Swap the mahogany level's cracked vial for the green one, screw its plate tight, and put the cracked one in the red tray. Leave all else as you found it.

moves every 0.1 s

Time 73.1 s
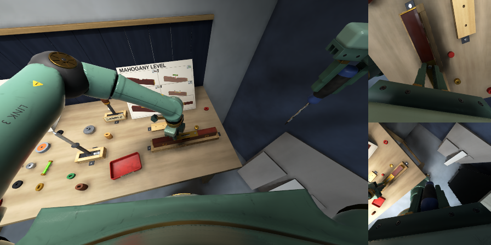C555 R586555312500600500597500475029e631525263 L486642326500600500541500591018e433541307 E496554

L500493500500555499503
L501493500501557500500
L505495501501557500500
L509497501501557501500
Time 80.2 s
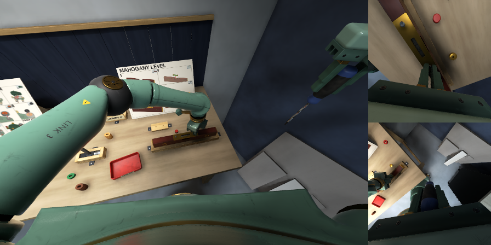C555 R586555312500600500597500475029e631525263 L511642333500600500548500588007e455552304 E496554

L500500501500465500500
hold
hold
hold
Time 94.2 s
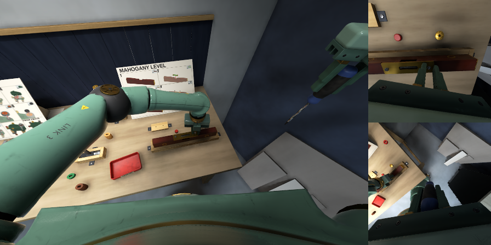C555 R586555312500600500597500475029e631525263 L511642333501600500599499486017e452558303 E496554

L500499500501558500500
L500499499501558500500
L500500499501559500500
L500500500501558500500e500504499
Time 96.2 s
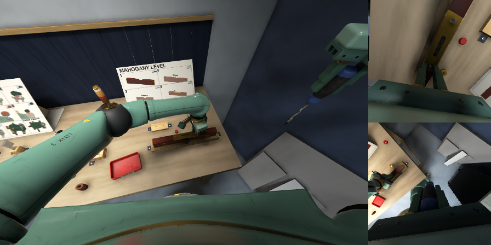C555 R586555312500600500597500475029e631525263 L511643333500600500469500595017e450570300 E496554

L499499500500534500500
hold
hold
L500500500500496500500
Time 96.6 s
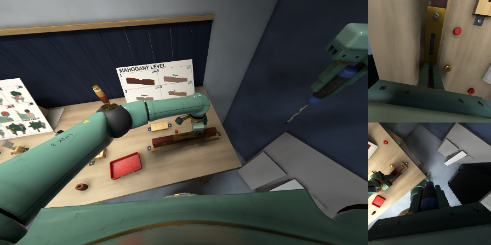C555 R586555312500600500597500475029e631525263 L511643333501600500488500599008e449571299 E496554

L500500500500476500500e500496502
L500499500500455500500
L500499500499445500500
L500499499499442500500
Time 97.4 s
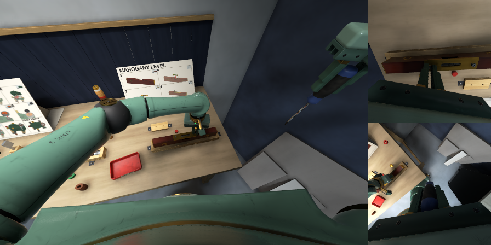C555 R586555312500600500597500475029e631525263 L511642333501600500400501496008e450567301 E496554

L501499499499442500500
L501499499499442500500e502493502
L502499499499442500500
L502499499499442499500
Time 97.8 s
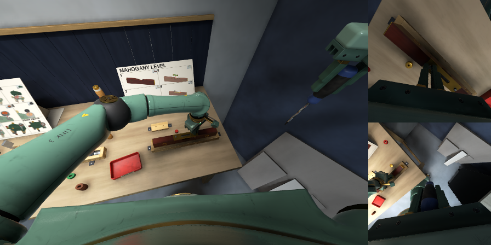C555 R586555312500600500597500475029e631525263 L511642333500600500437500422008e450565302 E496554

L502499499500442499500
L502499499500442499500
L503499500499442499500e503493502
L503499500499442499500
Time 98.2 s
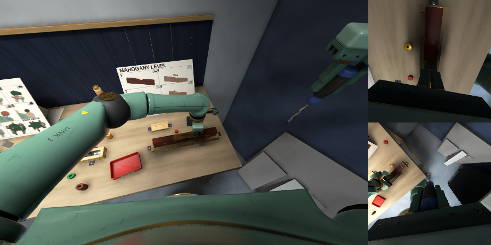C555 R586555312500600500597500475029e631525263 L511642333500600500517500402008e451563302 E496554

L503499500500442499500
L503499501500442499500
L503500501500442499500
L503500501500442499500e502491501
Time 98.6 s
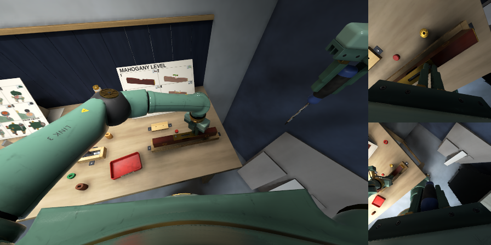C555 R586555312500600500597500475029e631525263 L511642333500600500586500448008e451561303 E496554

L502500501500442499500
L502500501500442499500
L502500501500442499500
L502500501500442499500e504491501
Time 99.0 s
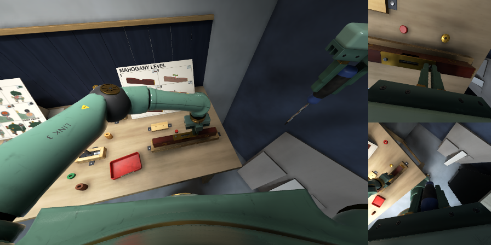C555 R586555312500600500597500475029e631525263 L511642333500600500595500530008e452558303 E496554

L501500501500442499500
L501500501500442499500
L501500501500442499500
L500500501500446500500
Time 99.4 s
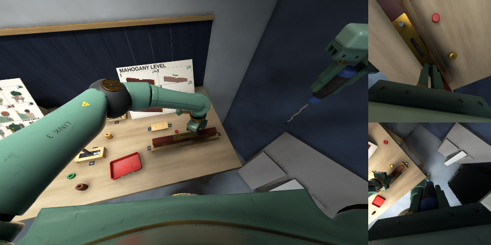C555 R586555312500600500597500475029e631525263 L511642333501600500540500592008e454554304 E496554

L500499501500466500500
L500498500500487500500
L500497500
hold
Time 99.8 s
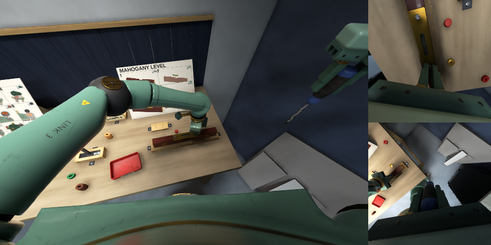C555 R586555312500600500597500475029e631525263 L511642333500600500520500598008e454553304 E496554

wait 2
L499501500
L499502500500500500510e502498500
L500501500500500500509
hold
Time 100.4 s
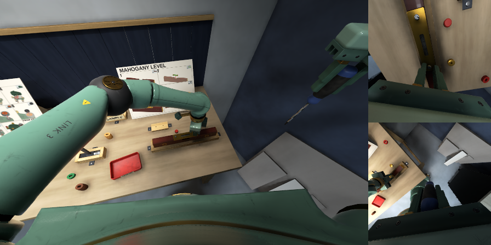C555 R586555312500600500597500475029e631525263 L511642333500600500521500598018e455552304 E496554

hold
L500499499500500500503
L499497499
L499495499500500500530
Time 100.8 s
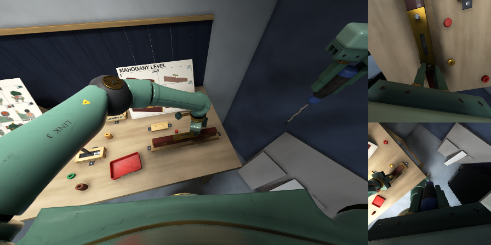C555 R586555312500600500597500475029e631525263 L511642333500600500521500598020e455552304 E496554

L498493500500501500500
L497492499500505500500
L493494498500522500500
L489497498501540500500
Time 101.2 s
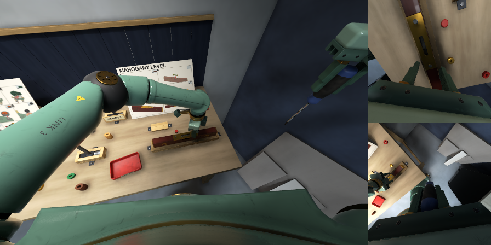C555 R586555312500600500597500475029e631525263 L510639333500600500534500594050e452550305 E496554

L486499497501549500500
L485500497500552500500
L486500497500553500500
L487500497501553500500
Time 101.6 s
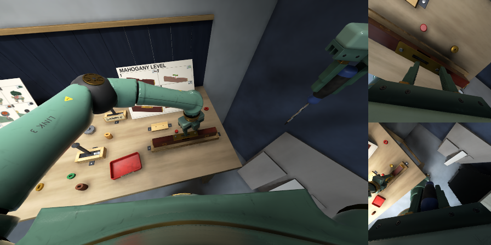C555 R586555312500600500597500475029e631525263 L504639332501600500589499546050e444553305 E496554

L488500497501553501500e486503500
L489500497501552501500
L492501498500552501500
L494503499500553500500
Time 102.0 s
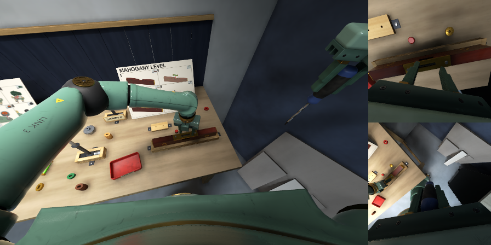C555 R586555312500600500597500475029e631525263 L500639330500600500596500470050e438555305 E496554

L496504499500553500500
L498504499501552500500
L499504500501553500500
L500505500501550501500
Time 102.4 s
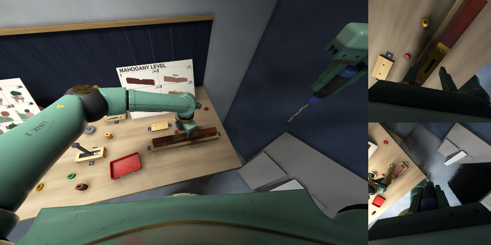C555 R586555312500600500597500475029e631525263 L499641330501600500547499412050e436560304 E496554

L500505500501531501500
L500505499500511500500
L500504499
L500504500
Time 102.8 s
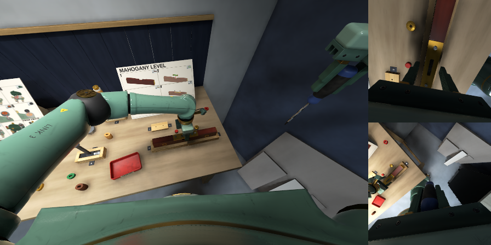C555 R586555312500600500597500475029e631525263 L499643330500600500521500402050e437563303 E496554

L500502500
hold
hold
L500499500501500500475
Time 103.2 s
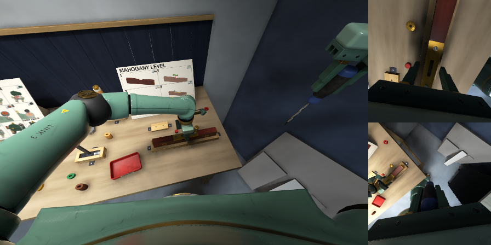C555 R586555312500600500597500475029e631525263 L499644330500600500521500402050e437563303 E496554

hold
L500500500500500500500
hold
L500498500
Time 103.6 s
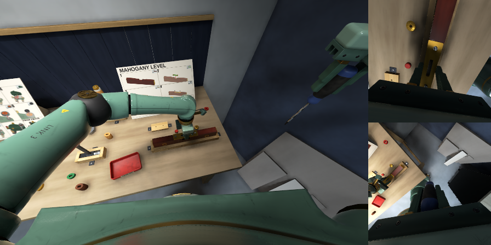C555 R586555312500600500597500475029e631525263 L499644330500600500521500402032e437563303 E496554

L499496500
L499493500
L500492499
L500493499
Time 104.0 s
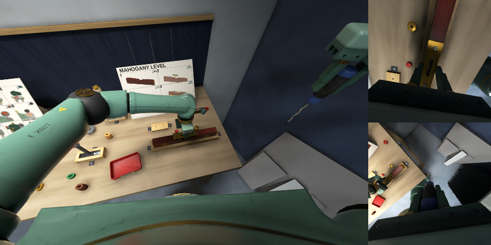C555 R586555312500600500597500475029e631525263 L499642330500600500521500402032e436562304 E496554

L500496499
L500497500
Le501496501
hold
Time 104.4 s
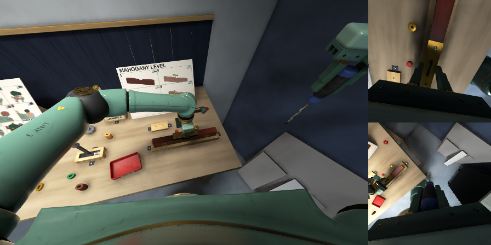C555 R586555312500600500597500475029e631525263 L499641330500600500521500402032e436560304 E496554

hold
hold
L501493500
L504488500
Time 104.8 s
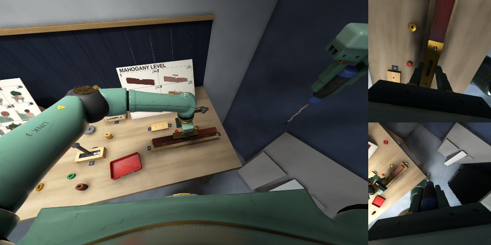C555 R586555312500600500597500475029e631525263 L499640330500600500521500402032e436560304 E496554

L514490502
L525496504500504500500
L532499506500522500500
L534499506501541500500
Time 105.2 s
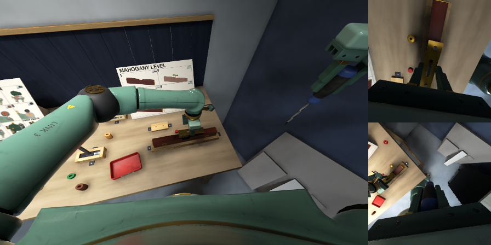C555 R586555312500600500597500475029e631525263 L508637332500600499508499400032e446560304 E496554

L535499506501551500500
L533499506501553500500
L529499505501553499500
L524500504502554499500
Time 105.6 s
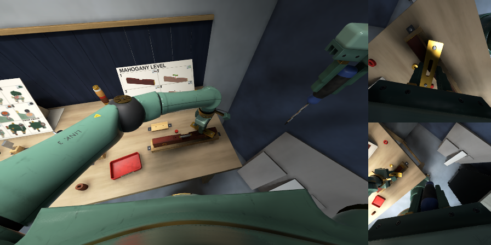C555 R586555312500600500597500475029e631525263 L522637335500600499438499422032e462564299 E496554

L516502503502554499500
L509504502502550500500e517502493
L504507501501532500500e511501495
L502508501
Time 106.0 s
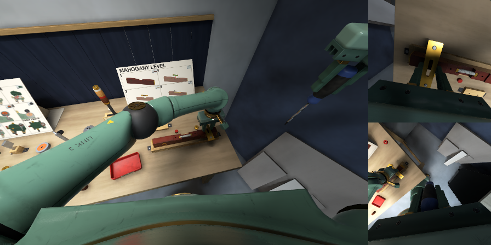C555 R586555312500600500597500475029e631525263 L527639336500600500403500475032e470565295 E496554

L500508500
L500507500e503509495
L499505499e501510495
L499503499500500500500e500507497
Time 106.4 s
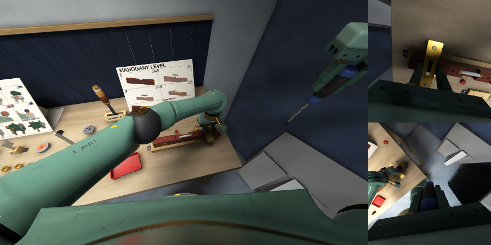C555 R586555312500600500597500475029e631525263 L527642336501600500402501479032e472568293 E496554

Le500503499
hold
hold
hold
hold
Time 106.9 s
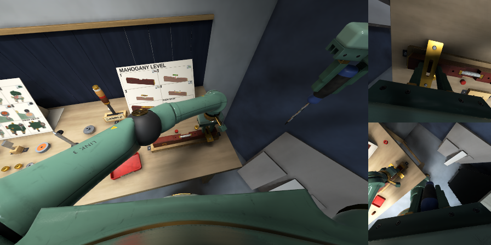C555 R586555312500600500597500475029e631525263 L527642336500600500402500479032e472569293 E496554

L500498500500500500519
hold
hold
hold
L500499499
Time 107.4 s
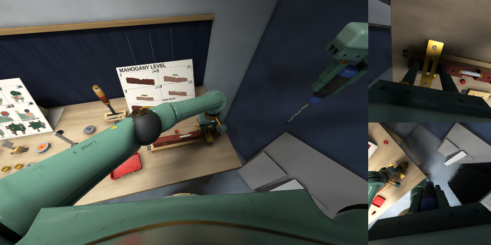C555 R586555312500600500597500475029e631525263 L527642336500600500402500479051e472568293 E496554

L499493499
L497487500
L487488498
L476492495500497500475
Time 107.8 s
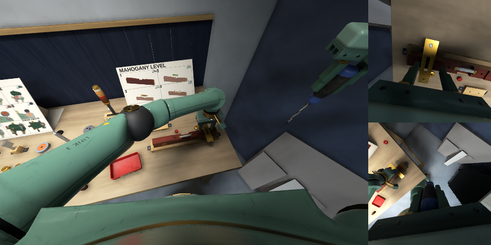C555 R586555312500600500597500475029e631525263 L525638336500600500402500479051e466568296 E496554

L467497493500478500500
L464499493499458500500e454500511
L463500492499449500500
L465500492499447500500
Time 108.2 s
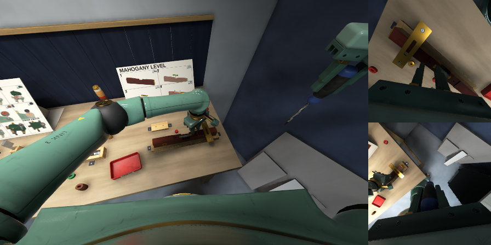C555 R586555312500600500597500475029e631525263 L509638333501600501431501428026e447569301 E496554

L469501493498446500500
L474502495498446500500
L483504496499446500500
L490507497499450500500
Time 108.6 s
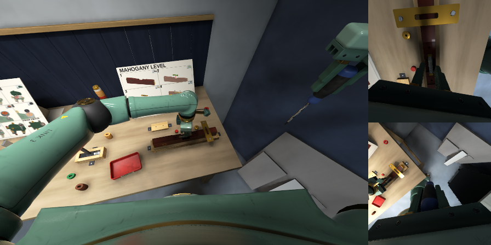C555 R586555312500600500597500475029e631525263 L500639330501600501502501400026e436568301 E496554

L495509498499468500500
L498510499499488500500
L500511500
L500511500
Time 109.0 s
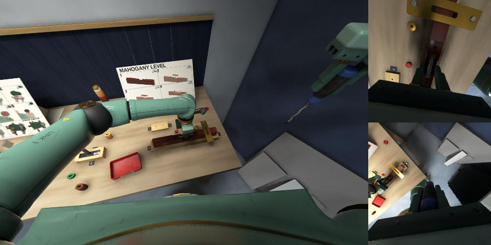C555 R586555312500600500597500475029e631525263 L499643330500600500521500402026e435570301 E496554

L500510499
L500509499
hold
hold
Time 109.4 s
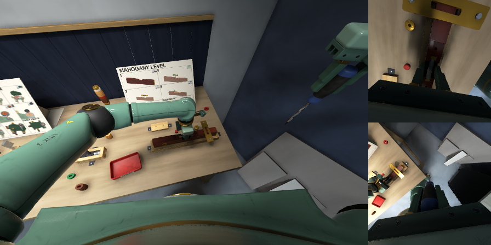C555 R586555312500600500597500475029e631525263 L499646330500600500521500402026e436572300 E496554

hold
L500500500500500500483
hold
hold
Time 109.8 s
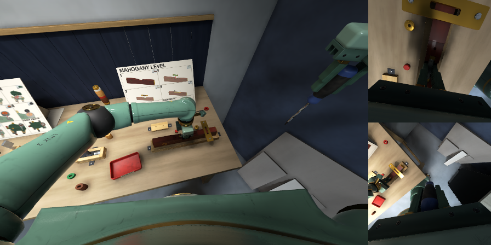C555 R586555312500600500597500475029e631525263 L499646330500600500521500402010e436572300 E496554

L499500500
L499498500
L499494500
L500490500
L500489500
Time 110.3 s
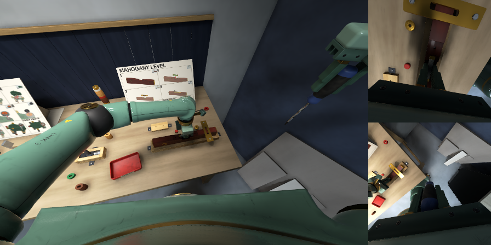C555 R586555312500600500597500475029e631525263 L499645330500600500521499402010e436571300 E496554

L500485500
L500478500
L492471496
L480465490
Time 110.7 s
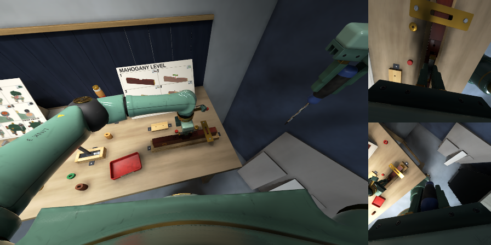C555 R586555312500600500597500475029e631525263 L497636330500600500521500402010e432566302 E496554

L464471482500499500500
L449484475500497500500
L440494470499496500500
L438499468499495500500
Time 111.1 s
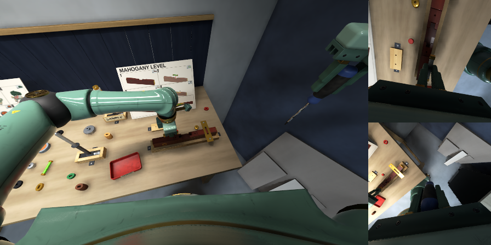C555 R586555312500600500597500475029e631525263 L479627320501600501524501403010e410560299 E496554

L438501468499495501500
L438501468499496501500
L438501468499496501500
L438501468499495501500
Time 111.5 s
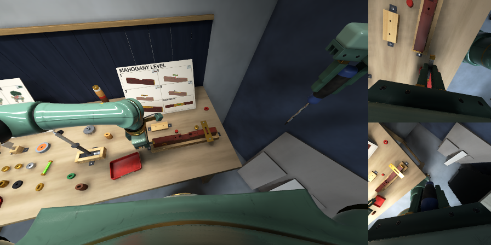C555 R586555312500600500597500475029e631525263 L453627307501600501531501405010e386558284 E496554

L440503469499495500500
L445507471499495500500
L456514477499495501500
L469521484499495501500
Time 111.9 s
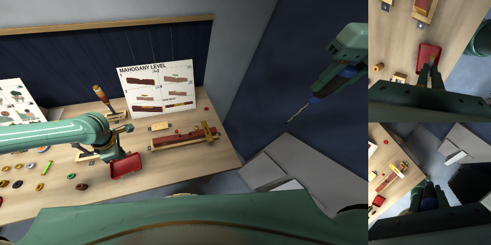C555 R586555312500600500597500475029e631525263 L431630295501600500538500407010e369555263 E496554

L482528491500496501500
L491533496500496500500
L497532498500496500500
L500526499
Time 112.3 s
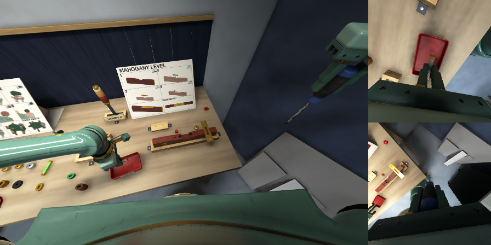C555 R586555312500600500597500475029e631525263 L426643292501600500543500410010e369560259 E496554

L501518499
hold
hold
hold
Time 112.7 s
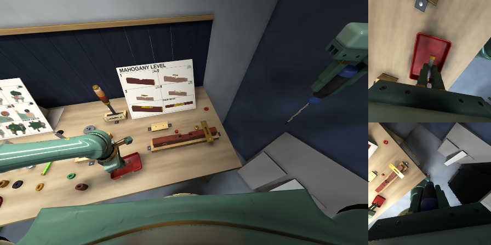C555 R586555312500600500597500475029e631525263 L426648292500600500544500410010e370562259 E496554

L499510502
L499521503
L499524501e506509506
L500520500
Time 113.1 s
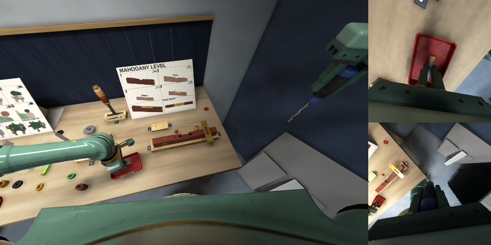C555 R586555312500600500597500475029e631525263 L426654293500600500544500410010e371565261 E496554

L500512500
L500506500
hold
hold
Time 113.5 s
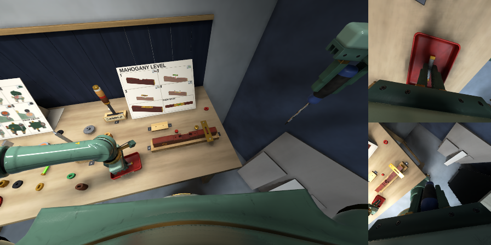C555 R586555312500600500597500475029e631525263 L426658293500600500544500410010e372566262 E496554

hold
L500501500
L500499499500500500516
hold
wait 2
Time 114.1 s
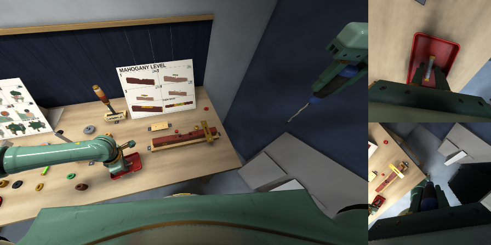C555 R586555312500600500597500475029e631525263 L426658293500600500544500410026e372566262 E496554

L500498500
L500488500
L499474500
L499459500
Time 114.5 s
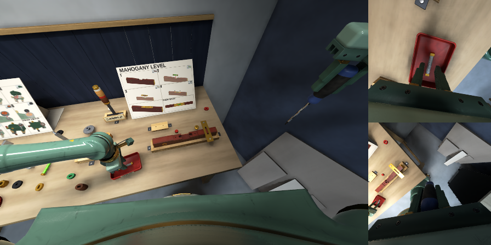C555 R586555312500600500597500475029e631525263 L426650293500600500544500410026e371563261 E496554

L500447499500499500500
L500440499499495500500
L500437499499491501500
L499437500499488501500
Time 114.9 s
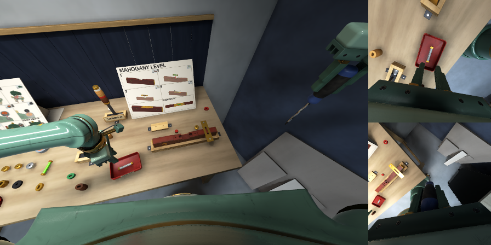C555 R586555312500600500597500475029e631525263 L426625293500600501552500414026e366553257 E496554

L499436500499488500500
L497436499499488500500
L491437499499488500510
L474447499499487500500
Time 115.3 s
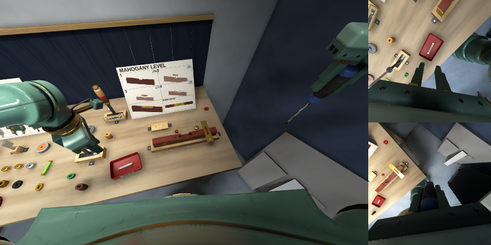C555 R586555312500600500597500475029e631525263 L424602293500600500564500424027e364542253 E496554

L457458498500487500500
L442475497500488500500
L434490497499488500500
L430498498499487501500
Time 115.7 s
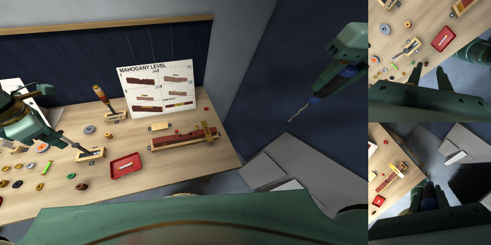C555 R586555312500600500597500475029e631525263 L399590292501600500579499438036e360539233 E496554

L429500498499487501500
L429500498500488501500
L429500497500488501500
L430500497500487501500e500502486
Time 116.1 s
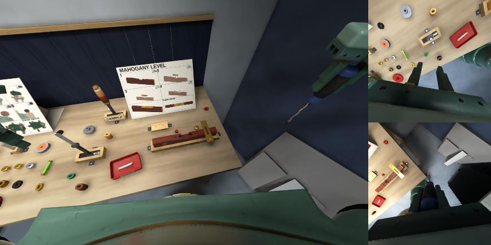C555 R586555312500600500597500475029e631525263 L369590291501600500588499453036e360539220 E496554

L430500497500487501500e500503493
L429501497500487501500e499502500
L430504497500488501500e498500506
L438518498500488501500e499500511
